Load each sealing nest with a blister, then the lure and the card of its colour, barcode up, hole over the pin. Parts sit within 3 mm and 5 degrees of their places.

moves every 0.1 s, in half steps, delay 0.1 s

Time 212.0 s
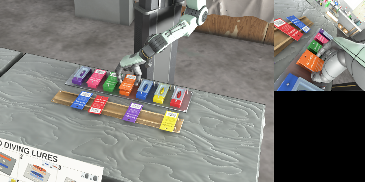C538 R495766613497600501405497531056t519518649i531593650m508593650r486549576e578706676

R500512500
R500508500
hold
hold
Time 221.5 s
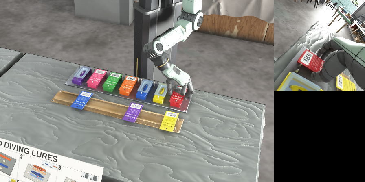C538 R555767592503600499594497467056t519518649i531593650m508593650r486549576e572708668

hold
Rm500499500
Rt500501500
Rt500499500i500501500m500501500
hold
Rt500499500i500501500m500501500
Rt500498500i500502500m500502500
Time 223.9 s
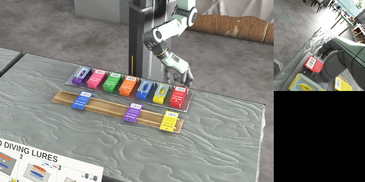C538 R551757605503600499597497475061t519515649i531596650m508596650r486548579e563708681

B481500513
hold
hold
hold
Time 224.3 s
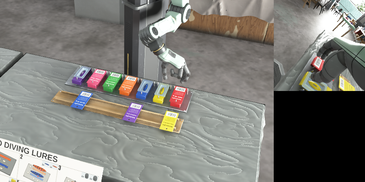C538 R550757608503600499597497477061t519515649i531596650m508596650r486548579e560708686

hold
hold
hold
hold
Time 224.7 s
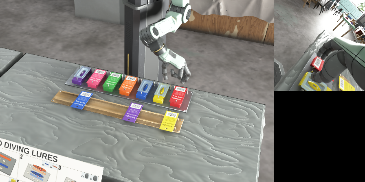C538 R550757609503600499597497477061t519515649i531596650m508596650r486548579e560708685

hold
R499500486
R494500469500502500500
R487502440500504500500
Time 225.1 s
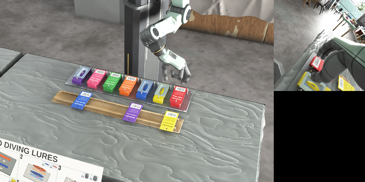C538 R550757605503600499597497477061t519515649i531596650m508596650r486548579e558709683

R484504413500504500500
R481504389500506500500
R478504378500506500500
R478502374498506499500
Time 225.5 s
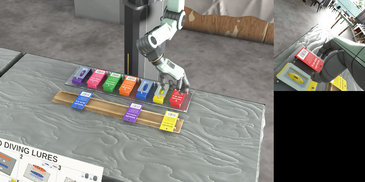C538 R546758583503600500596497473061t519515649i531596650m508596650r486548579e548709664

R477504376498508499500
R479518388498508499500
R482532404497506501500
R487534431
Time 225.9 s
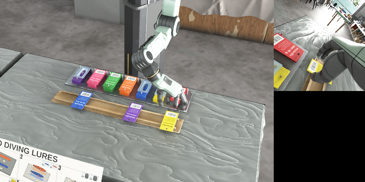C538 R541762558503600500595497468061t519515649i531596650m508596650r486548579e540705642

R493528459497502501500
R495516484
R499506497
hold
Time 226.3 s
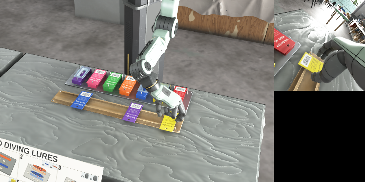C538 R540766552503600499594497467061t519515649i531596650m508596650r486548579e538703637

hold
R504508497500498500500
R507514495500496500500
R506518494
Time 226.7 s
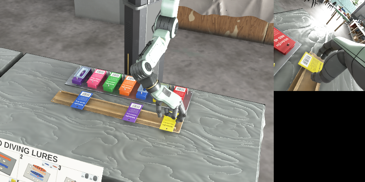C538 R541768551503600499595497469061t519515649i531596650m508596650r486548579e538703637

R502518496
R500516500
R499514502
hold
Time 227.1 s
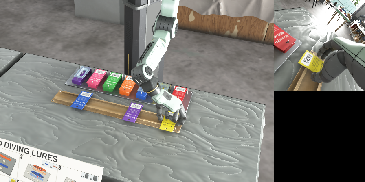C538 R541771551503600499595497469061t519515649i531596650m508596650r486548579e538703636

R500502500
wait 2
Rt500504500i500497500m500497500
R501502498t500505500i500495500m500495500
Rt500505500m500495500
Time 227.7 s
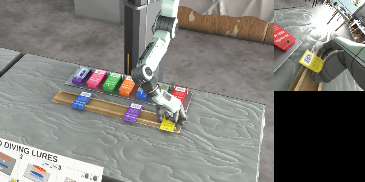C538 R541771551503600499595497469057t519517649i531593650m508593650r486548579e538703636

Rt500505500i500496500m500496500
Rt500503500i500500501m500499500r500500499
Rr500500498
Ri500501500m500501500r500500497
Rt500504499i500498499m500499499
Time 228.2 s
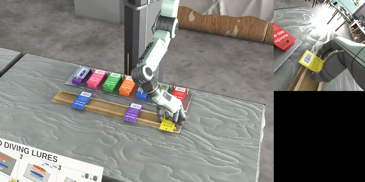C538 R541771551503600499595497469056t520517649i531592650m508592650r486548578e538703636

R500500500r500501498
R500488500m500498500
R500470500
R501452503
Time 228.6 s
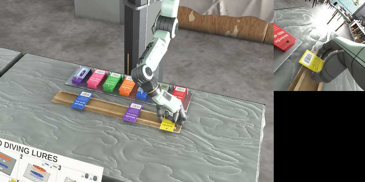C538 R541770551503600499595497469055t520518648i531592650m508592650r486549576e538703636

R500442509
R496454528
R493472551
R490488581
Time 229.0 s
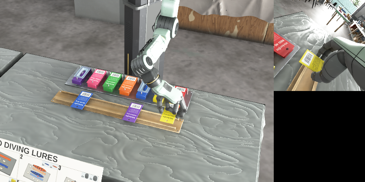C538 R541759555503600499595497469055t520518648i531592650m508592650r486549576e540705642

R486498604
R486502620
R484502624502502501500
R487502616
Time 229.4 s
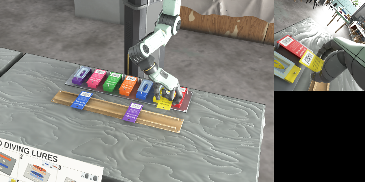C538 R538758578503600498595497469055t519518648i531592650m508592650r486549576e546709662

R488504601
R491512575503500499500
R493522546
R497526521
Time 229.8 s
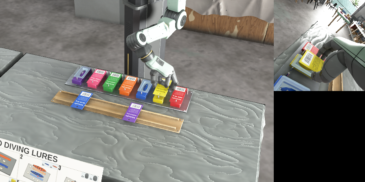C538 R535760598503600498595496468055t519518648i531592650m508592650r486549576e553710673

R499524506
R499514502
hold
hold
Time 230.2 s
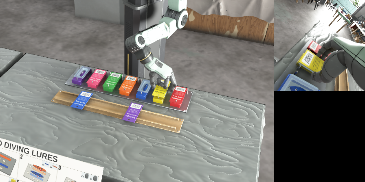C538 R535764599503600499595497468055t519518648i531592650m508592650r486549576e554709674

hold
R501502498499500502500
R503504499
R502506501497500501500
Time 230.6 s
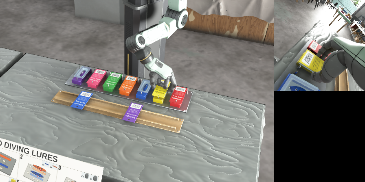C538 R535764599502600499595497468055t519518648i531592650m508592650r486549576e554709674

R500508500
R500512500
R500516500
R500514500
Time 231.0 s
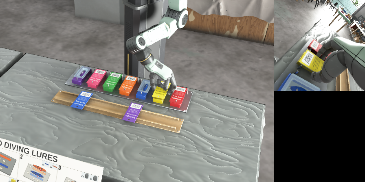C538 R535766599502600498595497468055t519518648i531592650m508592650r486549576e554709675

R500508500
hold
hold
Rt500503500i500499500
Rt500501500i500499500m500499500
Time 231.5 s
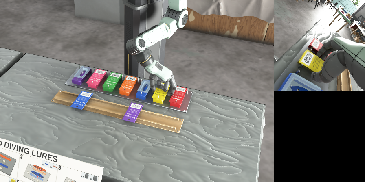C538 R535768599502600498595497468057t519517648i531593650m508593650r486549576e554709675

Rt500499500i500501500m500501500
hold
Rt500499500i500501500m500501500
Rt500499500i500502500m500502500
R500498500t500498500i500502500m500502500
R500488500i500503500m500503500r500500501
R500474500t501500500r500499503
R496460498500506500500t500501500
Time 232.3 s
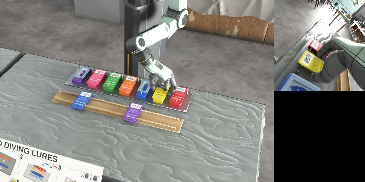C538 R535765599502600497595497468062t519515648i531596650m508596650r486549577e554709675

R494456494500514500500r500500502
R490470490501528498500r500500501
R485488485501542498500r500500501
R479498480500554500500
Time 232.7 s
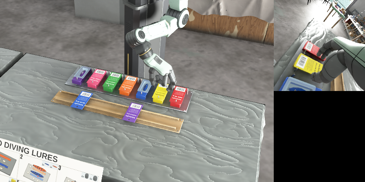C538 R533758597502600498586497449061t519516648i531596650m508597650r486549579e556709676

R477500476500564500500
R475500475500568500500
R473500474499570502500
R473500474499570502500
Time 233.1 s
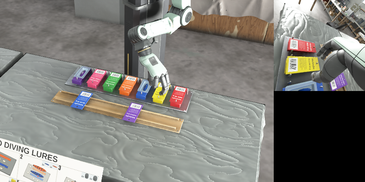C538 R527758591501600498550497414061t519516648i531596650m508597650r486549579e561708683

R475500475499568502500
R477500476499564502500
R478500479499562502500
R478500479497558501500
